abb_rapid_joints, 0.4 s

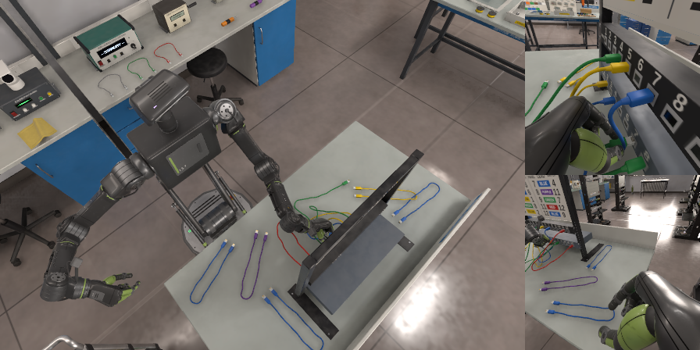R joints -20 63 52 102 111 -91 6, 329 -425 287, -12 63 -77, 98 18 -1, 14, tips 15 26 124, 15 67 125, 6 44 74, -10 40 66, -22 39 60. L joints 43 6 -28 68 -26 -87 124, 671 237 104, 65 0 -76, 1 -100 0, 1, tips 15 -35 124, 16 -58 126, 7 -45 63, -10 -43 56, -22 -42 51. Torso joints 450. Base. Camera 808 -168 1322, -40 29 -87, 66 75 -6
T_ROB_R: MoveAbsJ [-20.4,63.0,52.1,102.2,111.5,-90.6,5.8], vmax, fine, tool0;
T_ROB_R: g_MoveTo 14.0;
T_ROB_R: Set_thumb [14.8,26.4,124.0];
T_ROB_R: Set_index [15.3,67.1,124.9];
T_ROB_R: Set_middle [6.2,43.9,74.1];
T_ROB_R: Set_ring [-10.0,40.2,65.9];
T_ROB_R: Set_little [-21.5,38.8,59.9];
T_ROB_L: MoveAbsJ [42.7,6.2,-28.3,68.3,-25.9,-86.5,123.5], vmax, fine, tool0;
T_ROB_L: g_MoveTo 1.2;
T_ROB_L: Set_thumb [14.6,-35.3,124.2];
T_ROB_L: Set_index [15.7,-58.3,125.6];
T_ROB_L: Set_middle [6.7,-44.8,63.3];
T_ROB_L: Set_ring [-9.9,-42.5,56.5];
T_ROB_L: Set_little [-22.0,-42.0,51.2];
Set_torso [450.3];
Set_base [0.0,0.0,0.0];

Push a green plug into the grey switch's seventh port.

T_ROB_R: MoveAbsJ [-20.3,63.1,51.9,102.1,111.5,-90.5,5.8], vmax, fine, tool0;
T_ROB_R: g_MoveTo 14.3;
T_ROB_R: Set_thumb [14.9,26.8,124.0];
T_ROB_R: Set_index [14.7,67.2,124.8];
T_ROB_R: Set_middle [6.2,43.7,73.5];
T_ROB_R: Set_ring [-10.1,40.2,65.7];
T_ROB_R: Set_little [-21.3,38.8,60.0];
T_ROB_L: MoveAbsJ [43.5,5.8,-28.2,66.5,-25.9,-85.6,123.8], vmax, fine, tool0;
T_ROB_L: g_MoveTo 0.0;
T_ROB_L: Set_thumb [16.5,-53.3,117.6];
T_ROB_L: Set_index [18.7,-40.1,118.5];
T_ROB_L: Set_middle [6.6,-44.8,63.1];
T_ROB_L: Set_ring [-10.1,-42.0,56.8];
T_ROB_L: Set_little [-21.4,-41.3,51.7];
